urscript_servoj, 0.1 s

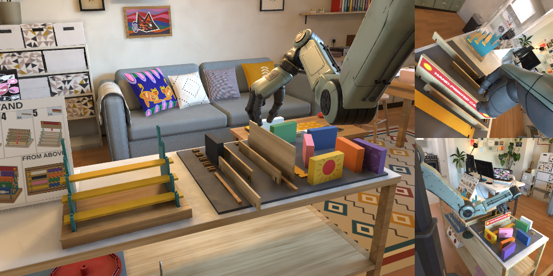R joints 78 32 81 42 -109 -98, 326 -527 153, 12 -19 -98, 85 53 0, 20, tips 19 37 149, 31 76 150, 8 76 150, -13 48 80. Torso joints 674. Base. Camera 277 491 469, 21 -91 -35, -98 -22 -4
servoj([1.3553, 0.5617, 1.4052, 0.7305, -1.9082, -1.7126])
rq_move(211)
set_thumb([0.019, 0.037, 0.149])
set_index([0.031, 0.076, 0.150])
set_middle([0.008, 0.076, 0.150])
set_ring([-0.013, 0.048, 0.080])
set_torso([0.674])
set_base([0.000, 0.000, 0.0000])

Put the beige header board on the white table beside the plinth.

servoj([1.3522, 0.5597, 1.3813, 0.7151, -1.8942, -1.7271])
set_base([0.000, 0.000, -0.0002])
